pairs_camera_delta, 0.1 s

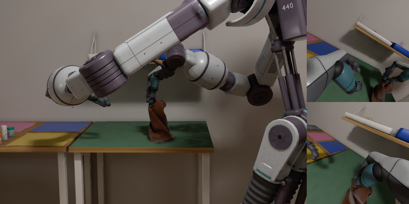R -12 -12 1964, -23 96 17, -27 -23 94, 0, tips 20 50 154, 30 62 155, 5 66 156. L -207 0 1897, 84 41 35, 31 17 -94, 34, tips 21 -31 153, 30 -85 155, 6 -85 154. Base. Camera 1202, -1 -99 -14

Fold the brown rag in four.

R: position x=-3 y=-21 z=-4 rotation rx=-1.5 ry=+0.7 rz=+2.6 thumb thumb_x=+2 thumb_y=+11 thumb_z=-3 index index_x=+0 index_y=-7 index_z=-3 middle middle_x=+1 middle_y=-5 middle_z=-3 | L: position x=+0 y=+1 z=+0 rotation rx=-0.1 ry=+0.0 rz=+0.0 grip=-1 thumb thumb_x=+0 thumb_y=+0 thumb_z=+0 index index_x=+0 index_y=+0 index_z=+0 middle middle_x=+0 middle_y=+0 middle_z=+0 | base forward=+0 left=+0 turn_left=+0.0
